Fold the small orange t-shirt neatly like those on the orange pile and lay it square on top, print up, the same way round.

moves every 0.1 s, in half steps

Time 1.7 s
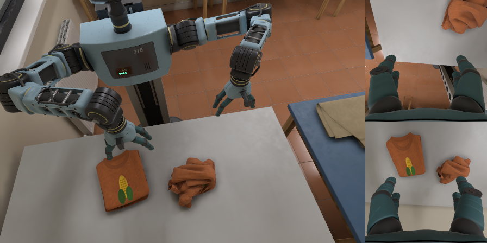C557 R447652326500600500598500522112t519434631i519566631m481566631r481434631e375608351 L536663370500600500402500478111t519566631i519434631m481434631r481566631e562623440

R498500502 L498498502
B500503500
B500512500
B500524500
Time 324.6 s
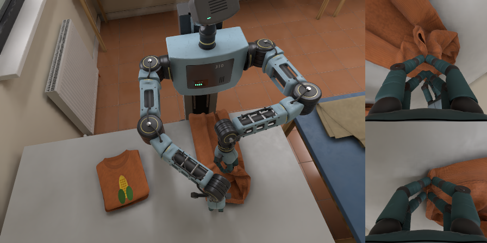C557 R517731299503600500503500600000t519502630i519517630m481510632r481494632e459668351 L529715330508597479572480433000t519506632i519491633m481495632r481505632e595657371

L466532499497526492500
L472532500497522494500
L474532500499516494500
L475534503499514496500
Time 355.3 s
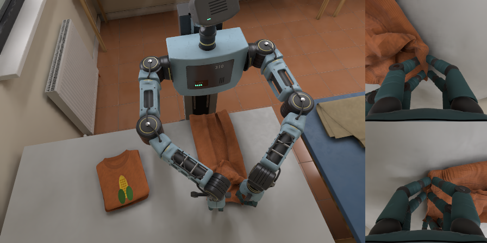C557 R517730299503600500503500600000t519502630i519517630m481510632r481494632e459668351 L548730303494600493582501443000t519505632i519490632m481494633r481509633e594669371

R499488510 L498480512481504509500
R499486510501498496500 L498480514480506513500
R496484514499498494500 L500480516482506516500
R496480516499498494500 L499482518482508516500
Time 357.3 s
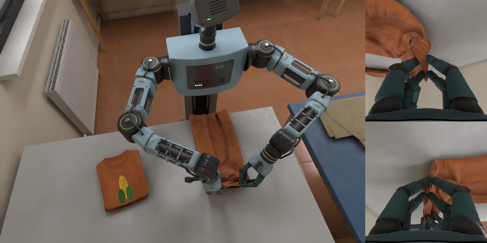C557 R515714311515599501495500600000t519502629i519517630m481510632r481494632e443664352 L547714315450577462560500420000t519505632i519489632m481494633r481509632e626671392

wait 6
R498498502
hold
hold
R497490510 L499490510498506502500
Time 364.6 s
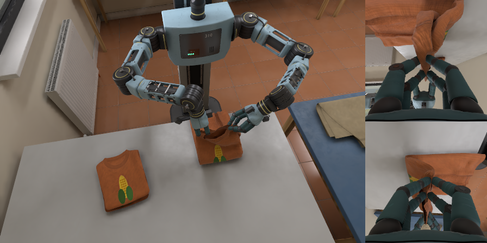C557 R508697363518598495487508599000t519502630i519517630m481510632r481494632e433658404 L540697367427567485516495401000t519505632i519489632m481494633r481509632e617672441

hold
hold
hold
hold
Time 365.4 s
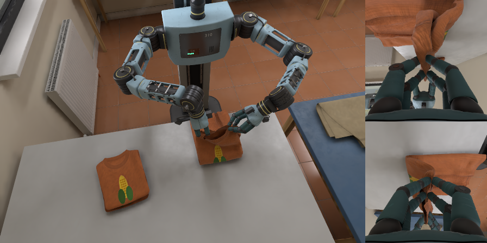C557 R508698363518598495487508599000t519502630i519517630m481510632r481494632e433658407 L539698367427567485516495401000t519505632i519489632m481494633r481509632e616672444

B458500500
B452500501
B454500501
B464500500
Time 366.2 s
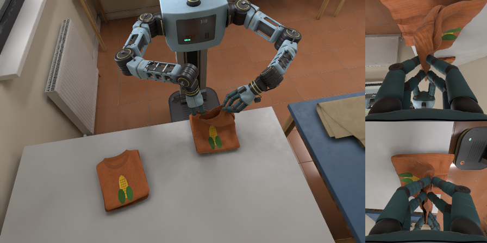C557 R504698387518598495487508599000t519502630i519517630m481510632r481494632e430658430 L536698392427567484516495401000t519505632i519489632m481494633r481509632e612672467

hold
hold
hold
hold
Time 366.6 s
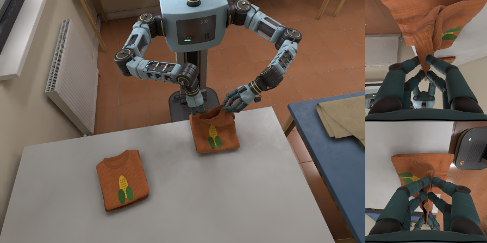C557 R504697388518598494487508599000t519502630i519517630m481510632r481494632e430658430 L536697392427567484516494402000t519505632i519489632m481494633r481509632e613672467

hold
hold
hold
hold
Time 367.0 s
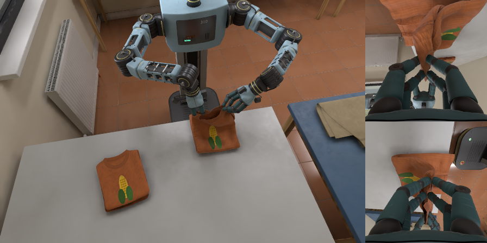C557 R504697388518598494487508599000t519502630i519517630m481510632r481494632e430658430 L536698392427567484516494401000t519505632i519489632m481494633r481509632e613672467

hold
hold
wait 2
R499500504498500500500
R497506508494500499500 L499506508494504497500
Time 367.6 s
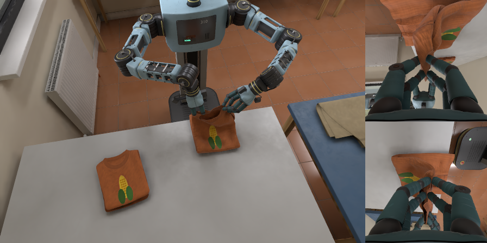C557 R504697388518598494487509599000t519502630i519517630m481509632r481494632e430658430 L536698392427567484516494401000t519505632i519489632m481494633r481509632e613672467

R496516512488498498500 L498514512491510495500
R496522516484498498500 L496522514487514494500
R496524518480498497500 L496524516485516494500
R498524518480498497500 L496526516485516494500
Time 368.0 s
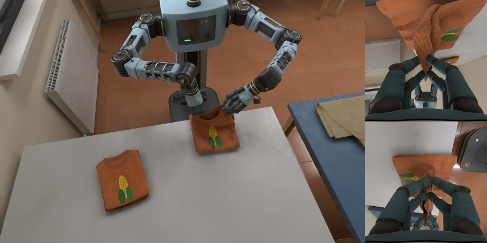C557 R504701390519597485486517598000t519502630i519517630m481509632r481493632e426660431 L536701394428568484509487401000t519505632i519489632m481494633r481509632e613673468

R497526520480498497500 L498524516485516494500
R497526520480498497500 L498524518485516492500
R497526520480498497500 L498524518485516492500
R498526518480498497500 L496524518483516492500
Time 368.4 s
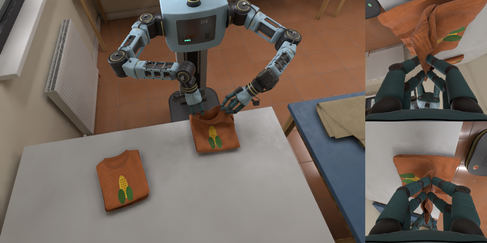C557 R504705392520595476486527595000t519502630i519517630m481509632r481493632e422662433 L536705396430569485501479402000t519505632i519489632m481494633r481509632e614675470

R498524518482498498500 L496524516483516494500
R497526520482498498500 L496524516485516494500
R497526520480498497500 L498524516485516494500
R495524520478498499500 L498524518481512491500
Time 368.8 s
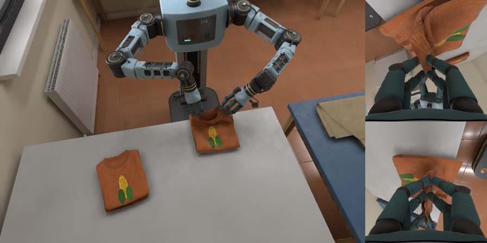C557 R503709395522591465485538591000t519502630i519517630m481509632r481493632e418664434 L535709399431571485490470405000t519505632i519489632m481494633r481509632e615676471

R497524520478498499500 L497524520477510491500
R495524520478498499500 L497524522473506490500
R497524522478498499500 L497522522473506492500
R497526522478498499500 L495522522473506492500
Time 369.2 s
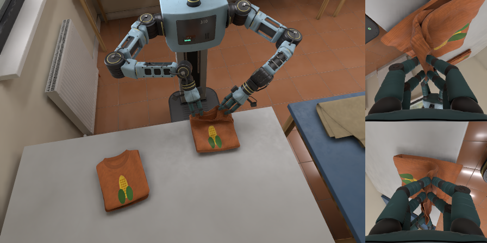C557 R503713397523586454484550585000t519501630i519517630m481509632r481493632e415666436 L535713401434571477485457411000t519505632i519489632m481494633r481508632e617677474

R497524522478498497500 L497524520473506492500e515500522
R497526522478498497500 L497524520473506490500
R497522520476498497500 L497522520473504490500
R497522520476498499500i500464478 L495522520473504490500
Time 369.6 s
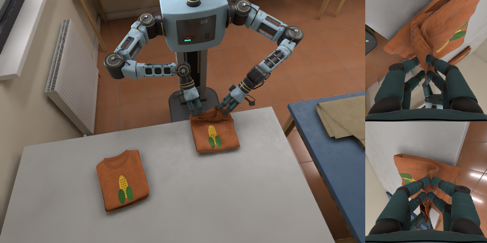C557 R502717400525579444484560578000t519501630i519517630m481509632r481493633e413669437 L535717404437571468480446419000t519505632i519489632m481494633r481508632e620677478

R498520518478498499500e497512504 L495520520473504492500
R498520518480498499500 L498520518473504492500
R498520516482500499500m500458468 L498520516475504492500
R498520516482500499500 L498520516477502495500
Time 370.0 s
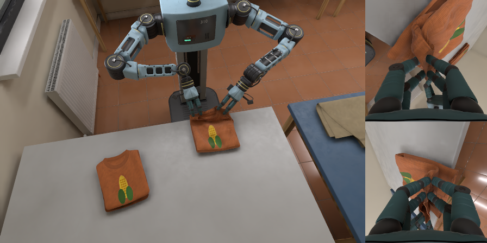C557 R502721402525573436484568571000t519501630i519517630m481509632r481493633e412671438 L534721406439568459476435428000t519505632i519489632m481494633r481508632e622678482

R498520516484500498500 L498520516477502495500
R498520514484498498500 L496518514477500495500
R498518514484498500500 L496516514477500495500
R499514510484498500500 L497512510477500495500
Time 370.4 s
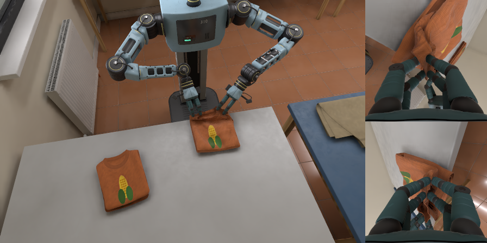C557 R502723404526567431484574566000t519501630i519517629m481509632r481493633e412674439 L534723408441565452474428436000t519505632i519489632m481494633r481508632e623680485

R499510510484500500500 L497510510478502495500
R499506506488500498500 L499506508484502498500
L499502506
L500500502496500499500
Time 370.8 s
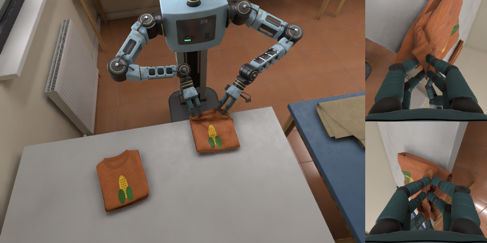C557 R502725405526562426484578560000t519501630i519517629m481509632r481493633e413676439 L534724409441561446472423443000t519505632i519489632m481494633r481508632e624681488

hold
hold
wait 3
R499502506496500499500 L499502506494500499500
R499504510492500501500 L498504512488500498500
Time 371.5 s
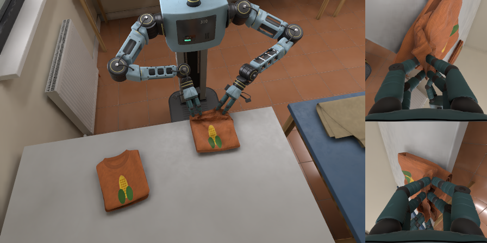C557 R502725405527561426485579560000t519501630i519517629m481509632r481493633e413676439 L534725409442560446472422444000t519505632i519489632m481494633r481508632e624681488

R498508514488500500500 L498508516484500498500
R496508516486500500500 L496508516482500498500
R496508516486500498500 L498508514480500497500
R498508514488500498500 L496506514482500498500
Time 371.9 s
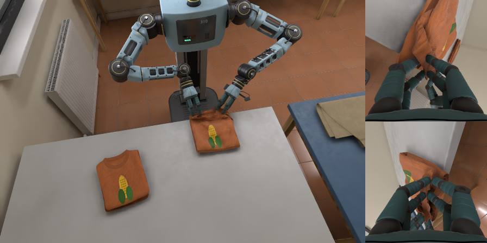C557 R502726407527556422485583554000t519501630i519517629m481509632r481493633e413678439 L533726411442556440471418451000t519505632i519489632m481494633r481508632e624683491

R498508514490500499500 L498508514484500498500
R498508514490500499500 L498508514488500498500
R498508512492500499500 L496508514490500499500
R498508512492500499500 L496508514490500499500
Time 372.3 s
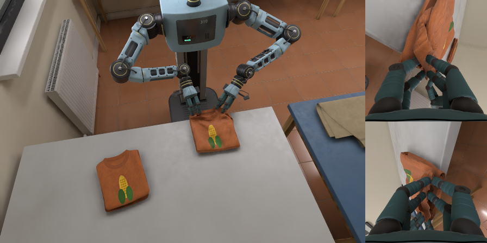C557 R501727409527552419485586550000t519501630i519517629m481509632r481493633e414681440 L533727412443552436470415457000t519505632i519489632m481494633r481508632e624686494

R498508512494500499500 L496508512490500499500
R499508510494500499500 L499506510490500501500
R499506508494500499500 L499506508492500501500
R497504506494500499500 L499504508492500499500
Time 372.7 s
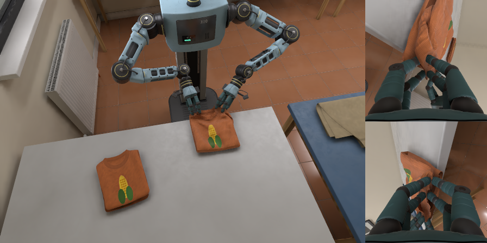C557 R501728410527549417486587547000t519501630i519517629m481509632r481493633e414682440 L533728414443549434470413462000t519505632i519489632m481494633r481508632e624688496

L499502506494500499500
hold
R497500504498500500500
hold
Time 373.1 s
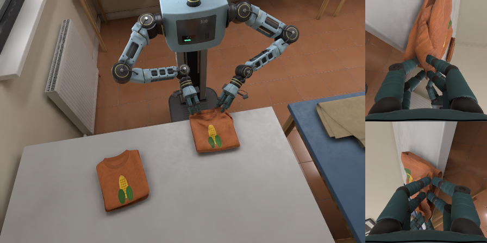C557 R501729410527547416486588545000t519501630i519517629m481509632r481493633e414683440 L533729414443547433470412464000t519505632i519489632m481494633r481508632e624688497

R500500502
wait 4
Rm500459468
Rt500513490i500472485m500468478r500532477
Rt500487500i500496498m500497495r500502494
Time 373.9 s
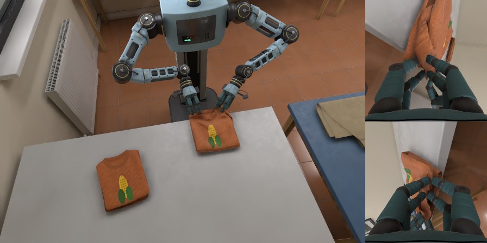C557 R501729410527547416486588545000t519500629i519516629m481509632r481493632e414683440 L533729414443547433470412464000t519505632i519489632m481494633r481508632e624688497

Rt500468502i500519502m500526500r500473499
Rt500463502i500526502m500533500r500466499
Rt500469501i500526502m500533500r500467500
Rt500485499i500513500m500517499r500483499
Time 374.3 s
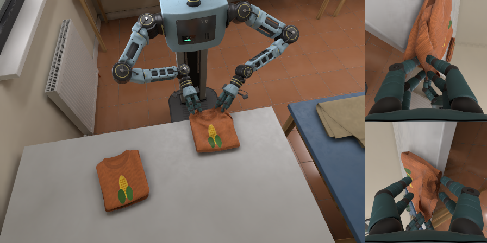C557 R501729410527547416486588545059t519462631i519538631m481538631r481462631e414683440 L533729414443547433470412464000t519505632i519489632m481494633r481508632e624688497

Rm500505499r500494499
Rt500499500
Rm500499500r500501500
R498498502
R497496504
R497496504500502500500
R497496506
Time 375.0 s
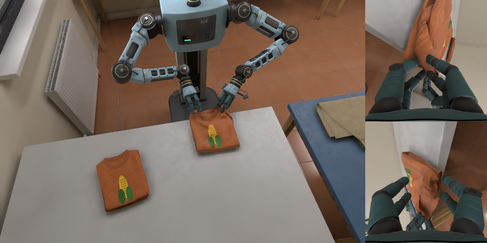C557 R501729410527547416486588545064t519460631i519540631m481540631r481460631e414683440 L533729414443547433470412464000t519505632i519489632m481494633r481508632e624688497

R499496510500504500500
R498496512
R498494514500504500500
R498492516500506500500
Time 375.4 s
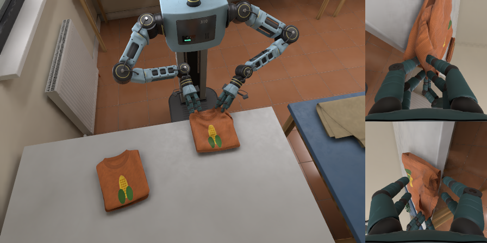C557 R501728412526547416487588545064t519460631i519540631m481540631r481460631e415684440 L533729414443547433470412464000t519505632i519489632m481494633r481508632e624688497

R498490518500506500500
R497490520500506500500
R497492520498506500500
R498496518498506500500
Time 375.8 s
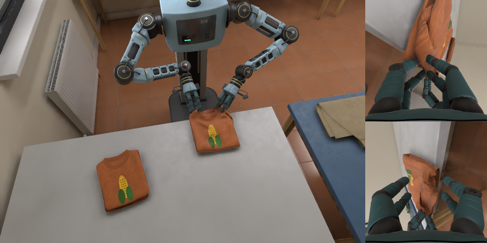C557 R500727415523547415488588546064t519460631i519540631m481540631r481460631e417685440 L533729414443547433470412464000t519505632i519489632m481494633r481508632e624688497

R498498518500506500500
R498500516500508500500
R498500512
R499502508500506500500
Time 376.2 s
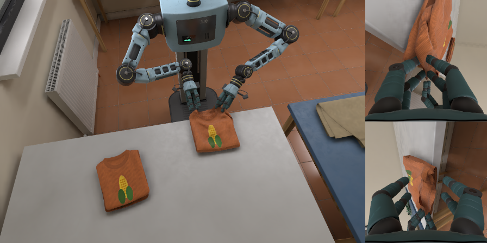C557 R500727417520547414490588546064t519460631i519540631m481540631r481460631e419686439 L533729414443547433470412464000t519505632i519489632m481494633r481508632e624688497

R499504504
R500508500500504500500
R500512498
R501514496
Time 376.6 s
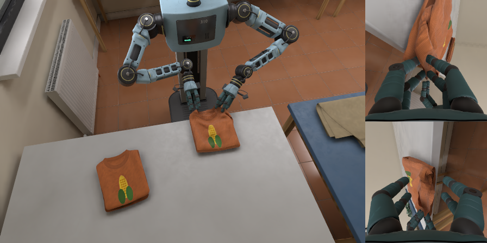C557 R500728417518547414491588546064t519460631i519540631m481540631r481460631e420688439 L533729414443547433470412464000t519505632i519489632m481494633r481508632e624688497

R501516494500502500500
R501516494500502500500
R501516494500504500500
R501514496
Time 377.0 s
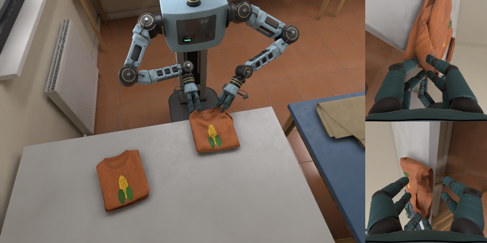C557 R500731416517547413491588546064t519460631i519540631m481540631r481460631e421689439 L533729414443547433470412464000t519505632i519489632m481494633r481508632e624688497

R500510498
R500506500500502500500
hold
hold
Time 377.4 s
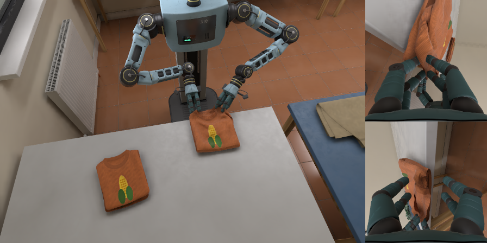C557 R501732415515547413492588547064t519460631i519540631m481540631r481460631e421690439 L533729414443547433470412464000t519505632i519489632m481494633r481508632e624688497

hold
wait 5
R502500484
R504500468502500500500
R506500458e501482492
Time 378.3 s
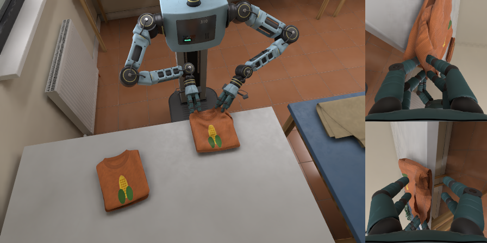C557 R501732413515548413492588547064t519460631i519540631m481540631r481460631e421689439 L533729414443547433470412464000t519505632i519489632m481494633r481508632e624688497

R506500458502502500500
R505498464502502500500
R504498470504502501500
R503498478
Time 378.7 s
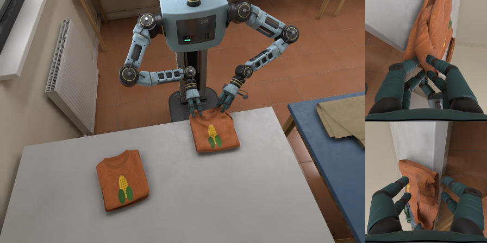C557 R502732407514549414492587548064t519460631i519540631m481540631r481460631e422687438 L533729414443547433470412464000t519505632i519489632m481494633r481508632e624688497

R500498486
R499498492502500500500
hold
hold
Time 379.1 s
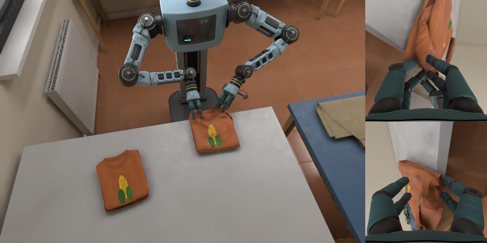C557 R502732405514550415492587550064t519460631i519540631m481540631r481460631e422686438 L533729414443547433470412464000t519505632i519489632m481494633r481508632e624688497

hold
hold
R500502502502502500500t500509500i500490500m500490500r500510500
R500504502506502501500t500512500i500488500m500488500r500512500
R500506502508502501500t500512500i500488500m500488500r500512500
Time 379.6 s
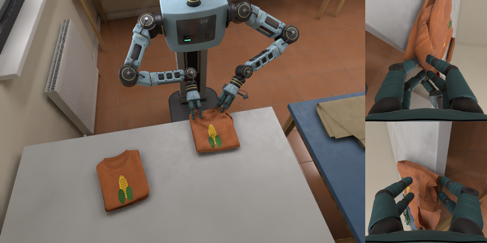C557 R502733405513552415492586551047t519469631i519532631m481532631r481468631e422686438 L533729414443547433470412464000t519505632i519489632m481494633r481508632e624688497

R500506502510502501500t500505500i500496500m500496500r500504500
R498506502510502501500t500508499i500488498m500488498r500512498
R497504504510502501500t500505500i500496500m500496500r500505500
R497504504510502501500i500496500m500496500r500504500
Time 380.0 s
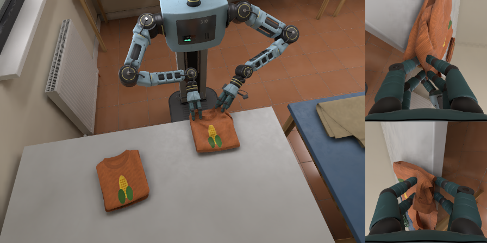C557 R502734405512557418492582556031t519476631i519524630m481524630r481477630e422686438 L533729414443547433470412464000t519505632i519489632m481494633r481508632e624688497

R499506504t500505499i500493499m500493499r500507499
R499506504506500501500t500506498i500490498m500491498r500509498
R499506504506500501500t500507498i500489497m500490497r500510497
R497506504506500501500i500494499m500494499r500505499
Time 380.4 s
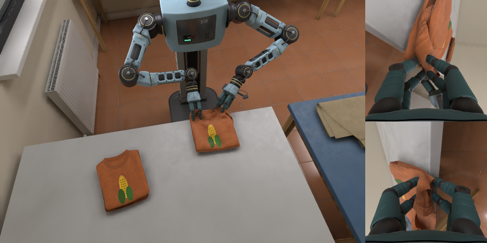C557 R502735405511560421492580559017t519483629i519516629m481516629r481484629e422686438 L533729414443547433470412464000t519505632i519489632m481494633r481508632e624688497

R497506504506500501500t500503500r500503500
R497504504506500501500t500502500i500498500m500497500r500503500
R497504504506500501500i500500501m500499500r500502500
Rt500501501i500501501m500501501r500501501
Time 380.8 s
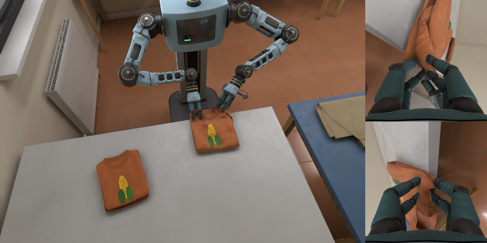C557 R502736406511562422491578561015t519483630i519514629m481515629r481484630e422686438 L533729414443547433470412464000t519505632i519489632m481494633r481508632e624688497

R498502502504500501500t500500501i500502501m500502501r500500501
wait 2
Rr500501500 L498500500
Ri500501501m500501501
Rt500503499i500498500m500497500r500504499
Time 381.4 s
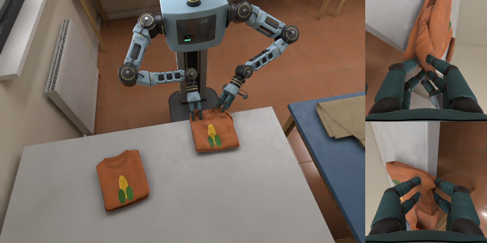C557 R502736406511563423491578562017t519482631i519516630m481517630r481483631e422686438 L533729414443547432470412464000t519505632i519489632m481494633r481508632e624688497

R499500504498500500500t500511496i500486495m500485495r500516494 L497498504
R499498508494500499500t500512496i500484494m500484494r500517494 L497498508
R498498512492500499500 L497498510
R496498512492500499500t500505499i500496499m500496499r500508498 L498500512
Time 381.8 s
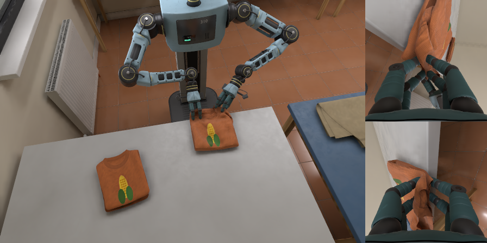C557 R502735407511561422491579560006t519486630i519509628m481510629r481487630e422686438 L533729415443547433470412464000t519505632i519489632m481494633r481508632e624688497

R497498510492500499500t500504499i500499499m500498499r500506498 L499500510
R499498510494500499500t500505499i500498499m500497499r500508497 L499500508
R499498508494500499500t500507498i500495498m500495498r500509496
Rt500507498i500493498m500493498r500511496 L499498506
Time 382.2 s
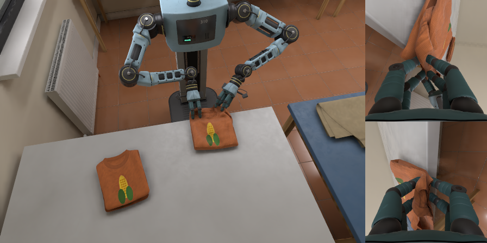C557 R502735407511558420492581558007t519487630i519510629m481510629r481487630e422687438 L533729416443547432470412464000t519505632i519489632m481494633r481508632e624688498

Rt500508497i500492497m500492497r500512496
R497500506t500508497i500491496m500491496r500513495
R497500506498500498500t500510496i500490496m500489495r500514494 L497500504
Ri500489495m500488495r500516493 L497500504
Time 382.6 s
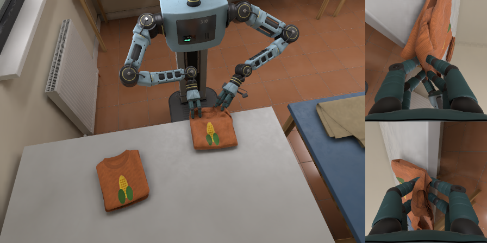C557 R502734408511557419492582556005t519487630i519508628m481509629r481487630e422687438 L533729416443547432470412464000t519505632i519489632m481494633r481508632e624688498

Rt500511496i500488495m500487495r500517493
R499500504498500500500t500512495i500487494m500486494r500518492
Rt500513495i500486494m500485493r500519491
Rt500514494i500485493m500484492r500521490
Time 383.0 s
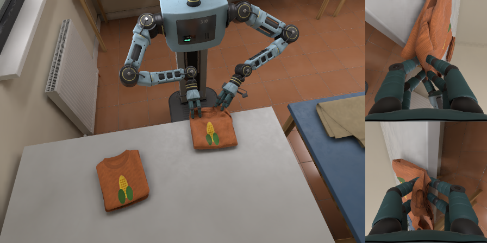C557 R502734408512556418492583556004t519487630i519508628m481508629r481487630e422687438 L533729417443547433470412464000t519505632i519489632m481494633r481508632e624688498

Rt500515494i500484492m500483492r500522489
Rt500516493i500482491m500482491r500523488
Ri500481490m500481490r500525487
Rt500517492i500480489m500480489r500526486
Rt500518491i500479488m500479488r500527485
Rt500519491i500478487m500478487r500528484
Rt500520490i500477486m500477486r500529483 L498498502
Rm500476485r500530482
Rt500521489i500475484m500475484r500531481
Rt500522489m500474484
Rt500523488i500474483m500473483r500533479
Rt500523487i500473482m500473482r500534478
Rt500524487i500472481m500472481r500535477
Rt500524486i500471480m500471480r500535476
Rt500525486i500470479m500470479r500536475
Rt500526485i500469478m500469478r500537474
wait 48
Lt499473482i500541470m500540468r500462471
Lt499490492i500524485m500522484r500479486
Lt500518500i500491498m500488498r500511498
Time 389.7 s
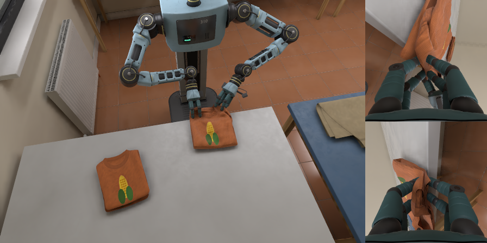C557 R502734408512556418492583555003t518488630i519507628m481507628r481488630e422687438 L533729417443547433470412464000t519506631i519490632m481493632r481508631e624688498

Lt500533500i500472499m500468499r500530499
Lt500534501i500466500m500463499r500535500
Li500474500m500472499r500526500
Lt500508499i500489499m500488499r500511500
